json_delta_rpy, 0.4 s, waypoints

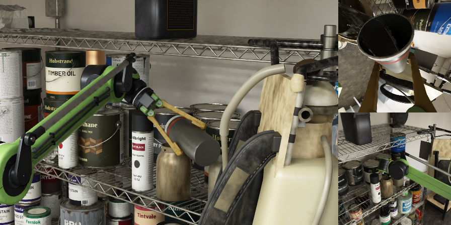R 757 44 1669, 26 -78 -57, 56 -36 75, 78. Camera -363 -938 1990, 72 68 -17, 69 -72 1

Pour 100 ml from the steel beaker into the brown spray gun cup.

{"arm": {"position": {"x": -2.0, "y": -3.7, "z": -9.8}, "rotation": {"roll": 9.8, "pitch": -3.9, "yaw": -0.3}, "grip": 0.72}}
